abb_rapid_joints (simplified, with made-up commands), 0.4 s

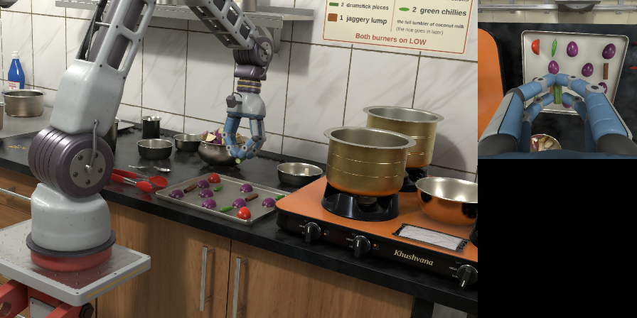R joints 13 18 108 -6 64 -103, 743 -125 131, -19 -5 -98, -5 100 -4, 0, tips 18 -9 145, 18 4 144, -18 14 146, -18 -13 146. Torso joints 336. Camera -476 -845 509, 83 49 -27, 53 -85 6
MoveAbsJ [13.0,18.1,108.0,-6.1,64.0,-102.7], v10, fine, tool0;
g_MoveTo 0.0;
Set_thumb [18.4,-9.0,144.6];
Set_index [18.4,4.2,143.9];
Set_middle [-18.4,13.5,146.2];
Set_ring [-18.4,-13.4,146.1];
Set_torso [335.6];

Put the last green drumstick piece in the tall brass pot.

MoveAbsJ [16.7,18.1,97.0,-9.1,65.7,-112.1], v300, fine, tool0;
Set_thumb [18.4,-8.0,144.6];
Set_index [18.4,3.5,143.6];
Set_middle [-18.4,6.0,143.5];
Set_ring [-18.4,-6.8,143.5];
